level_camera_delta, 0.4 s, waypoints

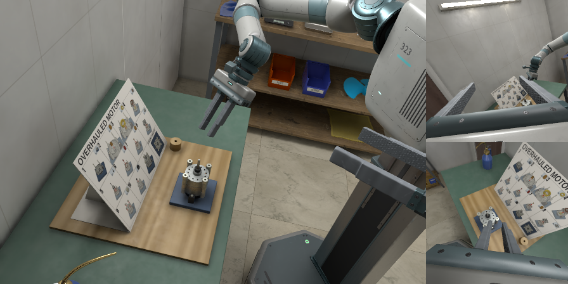R 80 733 838, -40 84 -36, -67 0 74, 28. L 282 391 442, -76 7 65, 64 27 72, 128. Base. Camera 1783, 9 68 73, 99 -13 0

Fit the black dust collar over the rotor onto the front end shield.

R503506515500500500500 L499501499500500500500 B500500500
